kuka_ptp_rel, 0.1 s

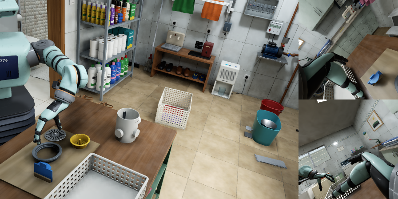R joints 23 48 17 122 -110 43 -132, 519 -248 277, 30 95 -6, 91 -27 30, 81, tips 13 -10 103, 18 89 104, 3 90 105. L joints 94 27 -30 49 -133 96 121, 678 37 204, 5 -5 -100, -44 89 -7, 81, tips 13 10 103, 18 -89 104, 3 -90 105. Torso joints 183. Base. Camera 1340 -187 726, -63 62 -47, 63 76 16

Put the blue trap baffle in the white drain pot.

R: PTP_REL {A1 0.04, A2 0.00, A3 -0.05, A4 -0.01, A5 -0.05, A6 0.00, A7 0.04}
L: PTP_REL {A1 0.59, A2 -1.00, A3 -0.65, A4 -0.66, A5 -0.98, A6 -0.17, A7 2.01}
